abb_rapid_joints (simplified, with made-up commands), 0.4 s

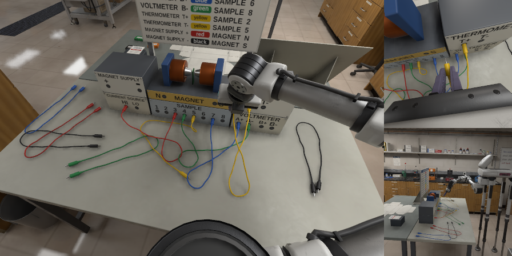R joints 71 107 -83 128 81 -69 62, 719 -24 183, 50 1 -87, 3 -100 1, 12. Torso joints 609. Base. Head 12 49. Camera 246 16 598, 65 14 -75, 21 -98 0
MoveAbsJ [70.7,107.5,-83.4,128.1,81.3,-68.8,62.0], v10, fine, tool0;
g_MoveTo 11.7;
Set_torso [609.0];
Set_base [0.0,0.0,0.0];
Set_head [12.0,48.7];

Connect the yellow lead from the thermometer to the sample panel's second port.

MoveAbsJ [54.0,106.9,-84.1,127.9,77.0,-76.2,77.3], v300, fine, tool0;
g_MoveTo 0.4;
Set_base [0.2,0.0,0.0];
Set_head [12.1,48.5];
